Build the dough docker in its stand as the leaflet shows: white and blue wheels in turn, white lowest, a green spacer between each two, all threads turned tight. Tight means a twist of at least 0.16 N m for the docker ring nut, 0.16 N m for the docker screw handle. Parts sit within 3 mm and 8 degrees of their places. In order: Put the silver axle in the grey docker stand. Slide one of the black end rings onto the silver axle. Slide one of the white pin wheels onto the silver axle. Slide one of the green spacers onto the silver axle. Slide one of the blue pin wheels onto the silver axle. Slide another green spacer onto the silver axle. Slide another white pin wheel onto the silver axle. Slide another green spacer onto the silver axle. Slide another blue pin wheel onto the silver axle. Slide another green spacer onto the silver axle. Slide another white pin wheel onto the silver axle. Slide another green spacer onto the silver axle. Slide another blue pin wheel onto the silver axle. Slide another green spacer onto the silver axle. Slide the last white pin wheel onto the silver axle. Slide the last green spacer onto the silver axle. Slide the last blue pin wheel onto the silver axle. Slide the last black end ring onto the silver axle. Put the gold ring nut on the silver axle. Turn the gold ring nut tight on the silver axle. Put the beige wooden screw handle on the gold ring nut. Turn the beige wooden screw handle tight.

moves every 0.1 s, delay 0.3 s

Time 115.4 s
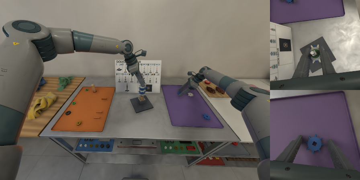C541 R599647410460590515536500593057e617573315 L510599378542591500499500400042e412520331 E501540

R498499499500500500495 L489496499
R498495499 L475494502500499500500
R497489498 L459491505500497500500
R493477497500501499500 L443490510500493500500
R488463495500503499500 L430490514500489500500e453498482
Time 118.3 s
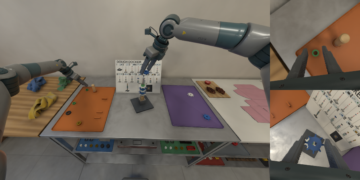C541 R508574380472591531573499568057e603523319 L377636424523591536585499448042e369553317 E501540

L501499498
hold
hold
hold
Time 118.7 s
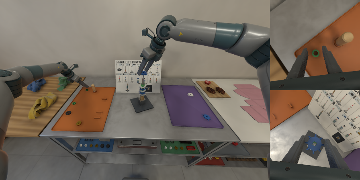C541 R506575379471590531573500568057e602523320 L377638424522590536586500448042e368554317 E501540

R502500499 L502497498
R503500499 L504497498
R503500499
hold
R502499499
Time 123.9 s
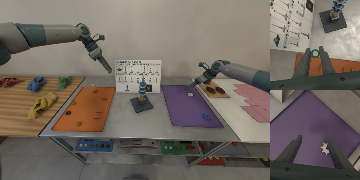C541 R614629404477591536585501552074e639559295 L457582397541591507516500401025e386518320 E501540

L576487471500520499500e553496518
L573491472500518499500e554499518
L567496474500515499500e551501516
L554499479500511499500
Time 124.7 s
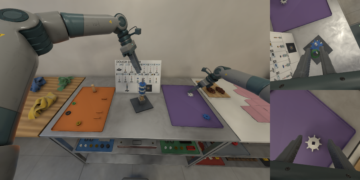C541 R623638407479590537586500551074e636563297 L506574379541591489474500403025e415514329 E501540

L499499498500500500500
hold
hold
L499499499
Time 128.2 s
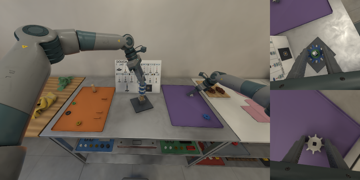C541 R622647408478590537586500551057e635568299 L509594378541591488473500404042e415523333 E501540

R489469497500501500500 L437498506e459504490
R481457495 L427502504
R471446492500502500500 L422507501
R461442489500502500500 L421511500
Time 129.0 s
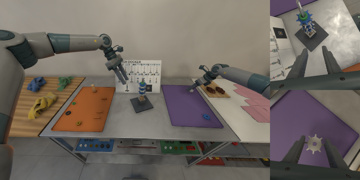C541 R611627405480590538588500548057e639556295 L472596381541590489473500404042e386527324 E501540

R439452484 L422522497e463520479
R437453484500502500500 L423523497e467519479
R436454484500503501500 L424524496e470520480
R436456484500503501500 L424525496e474520482
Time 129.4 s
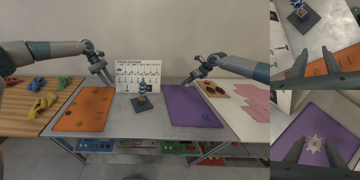C541 R592609400481591538589499545057e638546296 L446603381541590489473500404042e370533315 E501540

R436458484500503501500 L424525496e477520483
R435459484499503500500 L424526496e480519484
R434461483 L425528495e484520488
R433462483500502500500 L426529496e488519490
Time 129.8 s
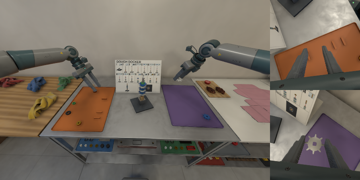C541 R570594395482590539591500542057e632536301 L419611380542590489473500404042e360540308 E501540

R432466482500503500500 L428532495
R431469482500503500500 L431533496
R429476481500503500500 L438535496
R429484482e452478523 L448534496
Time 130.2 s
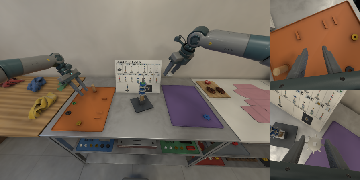C541 R548581390484591539592500539057e621526308 L394621379542590489473500404042e354546303 E501540

R434493483500501501500e453483521 L464528497
R442500485 L478519498
R457503488 L490510499
R472504491
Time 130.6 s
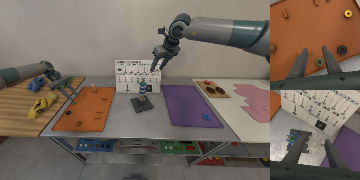C541 R523573384486591540593499536057e605518316 L373634378542590488473500404042e354554303 E501540

R486503494
hold
hold
hold
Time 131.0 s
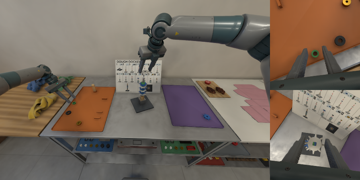C541 R508574381485591540594500535057e597516319 L369637378541590489473500404042e354556303 E501540

hold
hold
R502499499 L502498498
R503499499 L504498498
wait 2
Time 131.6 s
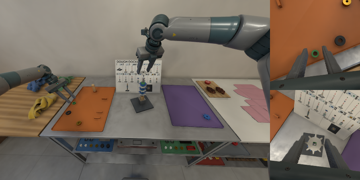C541 R507575380485591540593500536057e596516320 L368638378541591489473500404042e354556303 E501540

hold
hold
R501501499 L501503499
R502503498 L501508500
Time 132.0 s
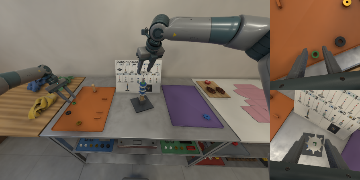C541 R508575380485591540593500536057e596516320 L369637378541591489473500404042e354556303 E501540

R502507498 L501515501
R502510499 L501520501
R501514499500501500500 L501520500
R501515499 L501516499
R501517498 L501510499
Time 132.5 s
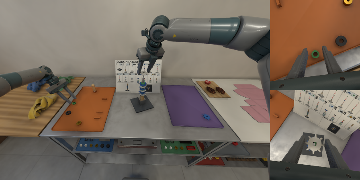C541 R508576380485591540593500536057e597518320 L369641378541590489473500404042e355558304 E501540

R501519498 L501506499
R502525498
R501528499
R501524499
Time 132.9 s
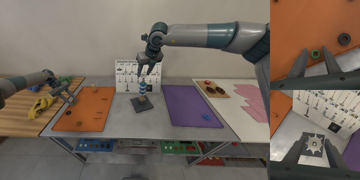C541 R508582380485591540594500535057e597520321 L369647378541590488473500404042e356561305 E501540

R501515500
hold
R501502499
hold
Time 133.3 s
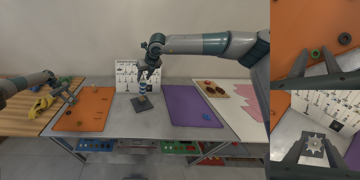C541 R508591380485591540594500535057e597525323 L369647379541591488473500404042e356561306 E501540

hold
R501499499500500500517 L501500499500500500479
hold
hold
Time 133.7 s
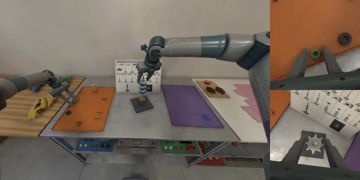C541 R508592381485591540594500535057e597526323 L369647379541590489473500404042e356561306 E501540

hold
R502498496
R505497490e504496497 L501500498500500500496
R513496481500499500500 L502496498
R525495472 L503490498
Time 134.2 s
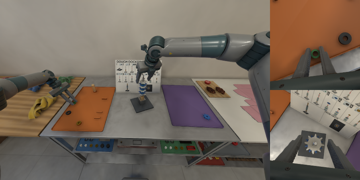C541 R508592380485591540594500535074e597525323 L369647379541590488473500404025e356561306 E501540

R539498466500497500500 L509478498
R554501464500496500500 L518464498
R565508466500495500500e562512461 L530453498e497472496
R571515471500494500500 L543447498
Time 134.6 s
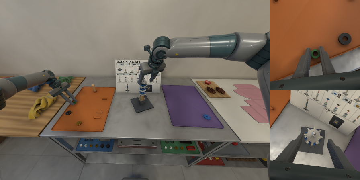C541 R515591372485590540593500536074e606524318 L370645378541590488473500404025e356560305 E501540

R574520476499494500500 L554446499
R574523480499493500500 L560449499
R574525483499494500500e554530445 L565453499
R574526484499494499500e550529442 L567455498
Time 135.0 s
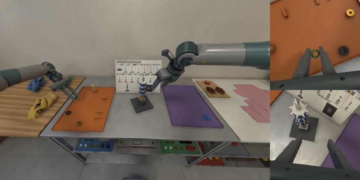C541 R538595363482590539591500542074e628530303 L382628379541591489473500404025e353550302 E501540

R574527484500494499500e543528441 L569457498
R573527485500493499500e538530441 L570458498
R573528486500493500500e532528441 L570460498
R573529487500494500500e526524443 L571462498
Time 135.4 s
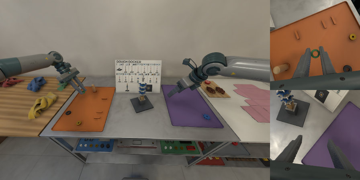C541 R563604357479590537587500549074e646540282 L405613379541591488473500404025e356541304 E501540

R572530488500494500500 L571464498
R571531488500494499500 L572464498e533475521
R570533488500493499500 L572465498
R569536488500494499500 L573466499
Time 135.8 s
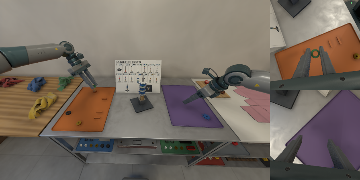C541 R588614353476590536583500556074e656550262 L429600378541591488473500404025e364533310 E501540

R564537489500494499500 L572468498
R556537491500495499500 L573469499e546480522
R543532493 L573471499501500499500e550478521
R528525495500498500500 L574473499
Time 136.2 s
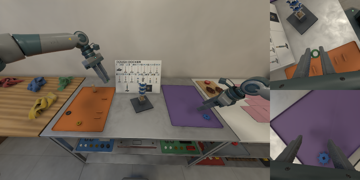C541 R611627349473590533578500562074e660556248 L454588378541591488473499404025e376525317 E501540

R515516496 L575475498
R506507498 L575479498
L572484498e559490517
L567489498
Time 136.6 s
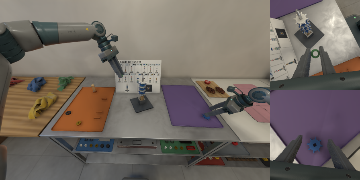C541 R623637348472590532576501565074e660558244 L480579378541591488473500404025e394517324 E501540

L555494498
L539498498
L522500498
L509500499
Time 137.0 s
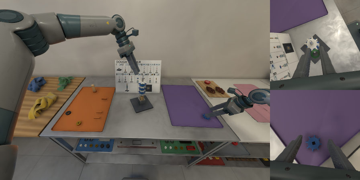C541 R624638347472591532576500565074e660558244 L503575378541591488473500404025e412514329 E501540

L502499499
hold
hold
hold
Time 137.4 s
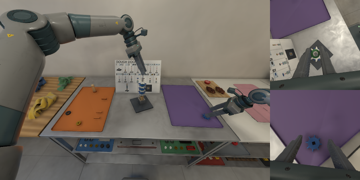C541 R624637347472591532576500565074e660558244 L509575378541590489473500404025e417514330 E501540

hold
hold
R497498499 L497499499
hold
L497500498
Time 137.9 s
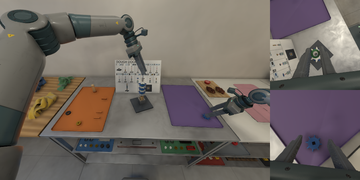C541 R624637347472591532576500565074e660558244 L510575378541590489473500404025e417514330 E501540

hold
hold
hold
R499504500 L499500500
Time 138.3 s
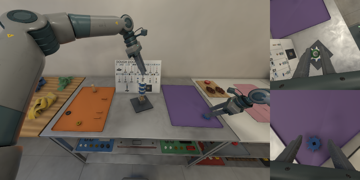C541 R623637347472591532576500565074e660558244 L509575378541590489473500404025e416514330 E501540

R499509500501500499500 L499503500
R499516500 L499508500
R499520500 L499513499
R499520499500500500500 L499516499
R499517499 L499518499
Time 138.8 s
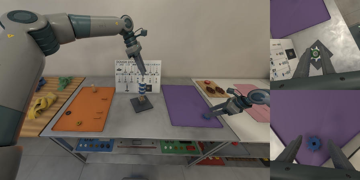C541 R623639348473591532576500565074e660558245 L509576378541590489473500404025e416515330 E501540

R499510499 L499523499500500500500
R499506499 L499527499e502512505
L498523498
L498516499
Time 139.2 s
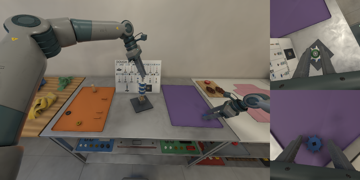C541 R623646348473591532576500565074e660559246 L509582378541590489473500404025e416518331 E501540

hold
L499503499
hold
hold
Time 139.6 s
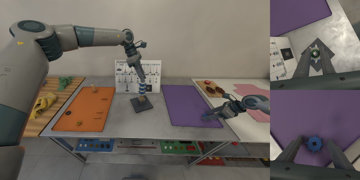C541 R623647348472591532576500565074e660559247 L509589378541590489473500404025e415521332 E501540

hold
R499500499500500500479 L499499499500500500527
hold
hold
hold
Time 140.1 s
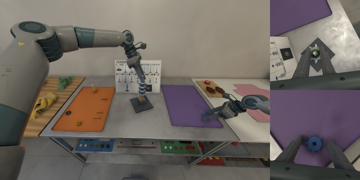C541 R623647348472591532576500565074e660559247 L509590378541590489473500404025e415521332 E501540

hold
hold
hold
hold
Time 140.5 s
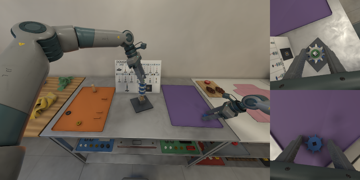C541 R623647348472591532576500565060e660559247 L509590378541591489473500404052e416521332 E501540

R499500499500500499495 L495498500
L489497501
R498496499 L476495502
R497490500 L461495503
R492478501501498500500 L445497501
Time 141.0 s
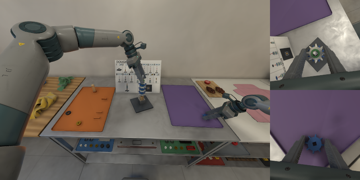C541 R623647348473591532576500565057e660559247 L508590379541591489473500404052e415521332 E501540

R485463502500496500500 L431501497e450503486
R474451505500493500500 L423506493e444506482
R463443508500490500500 L421511489e442508478
R453442511500488500500 L421516487e443512476
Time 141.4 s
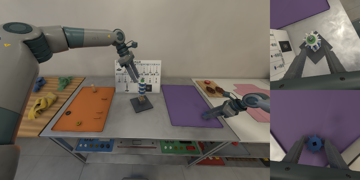C541 R621642348472591532575499566057e660559246 L492589379541590489473500404052e401521329 E501540

R446444513500486500500e491480536 L422520486
R442446514500485500500e489478541 L422522484
R439449514500485500500 L423523483
R437451514500485500500 L423524482
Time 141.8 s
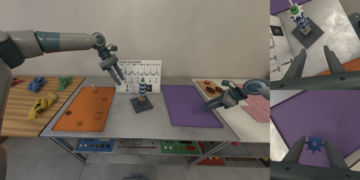C541 R607622352469591528566499576057e659554253 L465594376541590489473501404052e380525320 E501540

R436453514500485500500 L424525482
R435454515500485500500 L424526482e460521468
R434455516500485500500e471472553 L424527482e464519467
R434457516500485501500e466471553 L425527482e467519468
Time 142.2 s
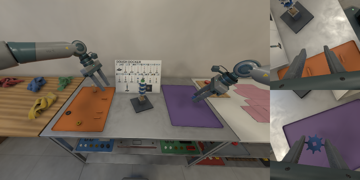C541 R586606357464591522551499586057e654547269 L439602370542590489473501404052e362532308 E501540

R433459515500486501500 L425528482e470520468
R433460516500486500500 L426529482
R432462516500485500500 L427530482
R431464517500485500500 L428533481
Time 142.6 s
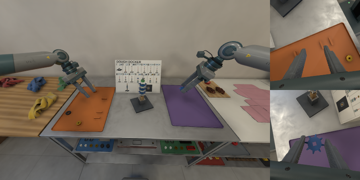C541 R564591363461591515535500594057e643537286 L413612365542590489473501404052e349539295 E501540

R430468517500485501500 L430535482
R429473517501487501500e442482546 L435537483e487517483
R428480518501488501500e439483543 L443536485
R430488517501490500500e440489539 L457531488
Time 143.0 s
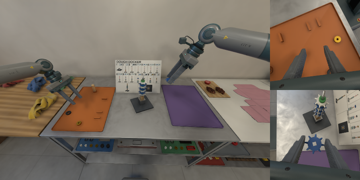C541 R540579369459591507517500598057e627529304 L388624359542590489473501404052e341547284 E501540

R436497516501493500500e443496535 L471524491
R449502513e454501527 L485516495
R464504510e468501517
R480503505
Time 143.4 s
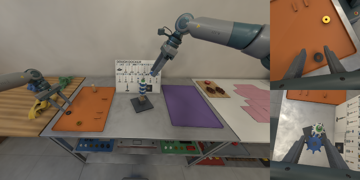C541 R516574376459591502504500600057e607524318 L372635355542590489473500404052e339551280 E501540

R491502501
R498500499500500501500
hold
hold
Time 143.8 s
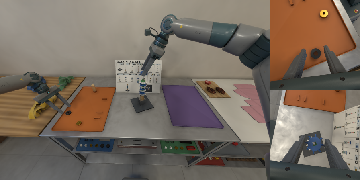C541 R506575379459591502504499600057e599524322 L370637354541590489473500404052e339552280 E501540

hold
R501499499
L502498499
L503498499
